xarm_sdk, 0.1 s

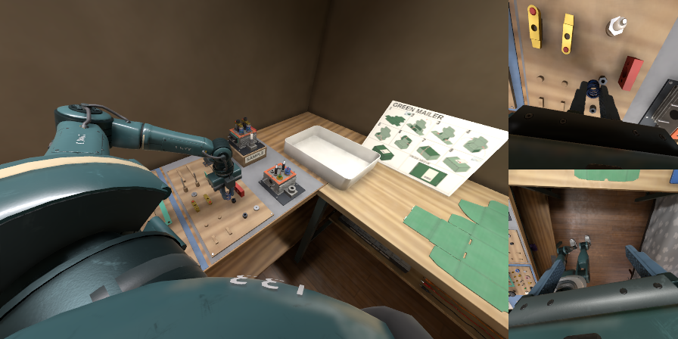R 367 -310 493, 0 0 -100, 0 -100 0, 110. L 367 395 66, 0 0 -100, 96 -26 0, 22. Base. Head 38 42. Camera 95 52 580, 58 46 -67, 62 -79 0
right.set_servo_cartesian([367.0, -309.8, 493.5, 179.9, -0.1, -0.1])
right.set_gripper_position(850)
left.set_servo_cartesian([366.8, 395.1, 66.0, -179.7, -0.2, 74.8])
left.set_gripper_position(170)
base.move(0.0, 0.0, 0.0)
head.move(38.0, 42.1)

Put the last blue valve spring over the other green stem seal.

right.set_servo_cartesian([367.3, -310.1, 493.0, 180.0, 0.0, -0.1])
left.set_servo_cartesian([411.5, 371.0, 88.2, -179.7, -0.2, 74.8])
left.set_gripper_position(140)
head.move(37.9, 42.0)
